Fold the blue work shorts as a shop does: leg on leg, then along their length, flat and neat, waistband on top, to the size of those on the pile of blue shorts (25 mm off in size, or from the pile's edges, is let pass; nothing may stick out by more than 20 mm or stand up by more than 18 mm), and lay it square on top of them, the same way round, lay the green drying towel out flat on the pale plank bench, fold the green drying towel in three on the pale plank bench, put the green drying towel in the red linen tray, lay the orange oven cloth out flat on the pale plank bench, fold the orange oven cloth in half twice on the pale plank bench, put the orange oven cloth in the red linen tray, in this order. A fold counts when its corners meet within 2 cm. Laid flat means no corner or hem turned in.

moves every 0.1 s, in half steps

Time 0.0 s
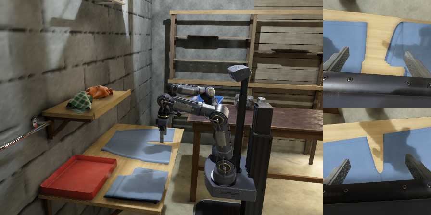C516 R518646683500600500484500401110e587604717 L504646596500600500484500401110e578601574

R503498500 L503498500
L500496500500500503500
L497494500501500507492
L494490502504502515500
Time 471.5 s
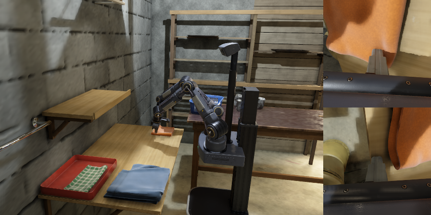C516 R497692773495597474484474405000e548589746 L491689731495588548476545414000e549586682

L497498474
L497500477
L498500481
hold
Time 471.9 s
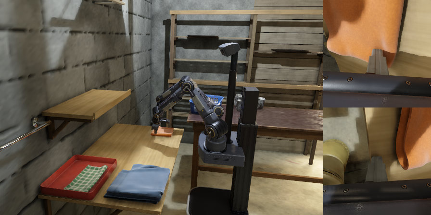C516 R497692773495597474484474405000e548589746 L490689728495588548476545414000e549585680

hold
hold
R506486501497500500500 L502490499
R510472503493500501500 L502480499
R518458503488500502500e518482516 L503470498
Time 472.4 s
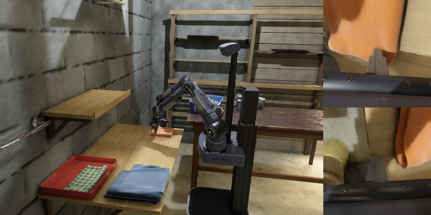C516 R498689773495596472484472405000e549588748 L490687727495588548476545414000e549585680

R526456500485500504512e522480518 L503466498500500500510
R530464496485500504500 L507466492502500499500
R535474493487500503523 L510470487502500496518
R543482486487500500500 L515474478502500493500
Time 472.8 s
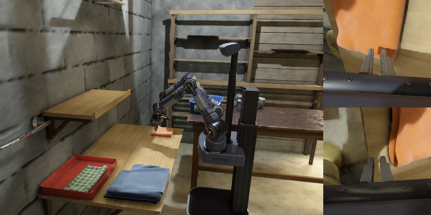C516 R503682773493593463484462409019e555583751 L491681726496588548476546414018e552582677

R547484485487500503515 L519476472502500493509
R555486482487500503500 L524478463503500495500
R560488483487500503511 L529480456502502496508
R565490479488500502500 L533484448501502494500
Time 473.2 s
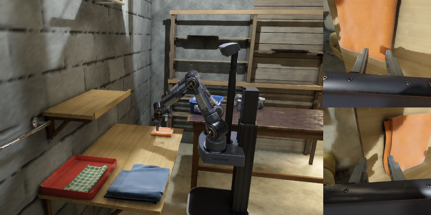C516 R512680770492589456485455412040e563578755 L495677720500587550478548415034e555577671

R568492476488500502505e539478510 L535486444501500494505e515480468
R561494477490498500500 L531492450502500496500e513482472
R548496483493498501500 L526496462502500496500
R525498490496500501500 L514498479
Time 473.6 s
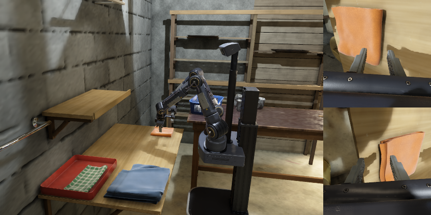C516 R526679766491585448486448416050e570573757 L501675710503586551479550416040e558573665

hold
R502498499
R502498499 L502500499
R503498498502500499495
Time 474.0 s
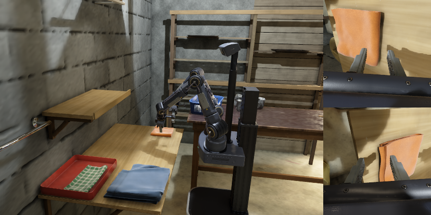C516 R527679766491585448486447417050e571573757 L502675709503586550480550416040e558573664

R501500494
R498500488506500498486
R498500484510500500500
R498500478514500499487
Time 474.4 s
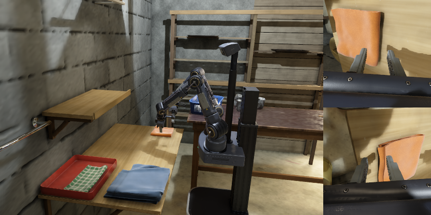C516 R526679763491587452485451414029e572572755 L502675709503586550480550416040e558573664

R497502474516500498500
R494504469519500495487
R495506471520500497500
R494506474520500497490
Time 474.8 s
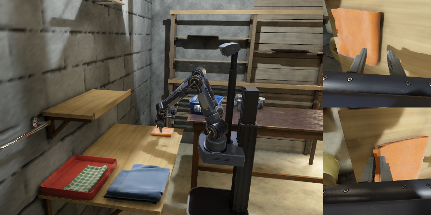C516 R525680758494593464484464408003e574570747 L502675709503586550480550416040e558573664

R496508475520500497500
R497508474519500498500
R497512474518500496500
R496518475516500498500
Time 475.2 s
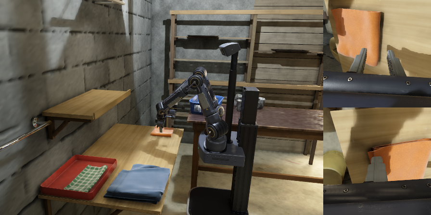C516 R524683753496597477483476404000e574570738 L502675709503586550480550416040e558573664

R495524481514500499500e482514455
R500526487510500500500
R502526496506500498500
R503524500
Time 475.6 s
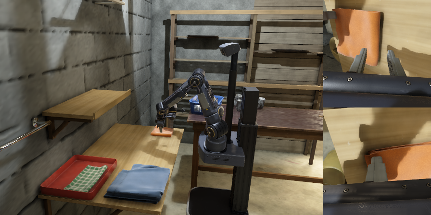C516 R523688751497599483483483403000e570573732 L502675709503586551480550416040e558573664

R501518502
R501512502
R501506502
hold
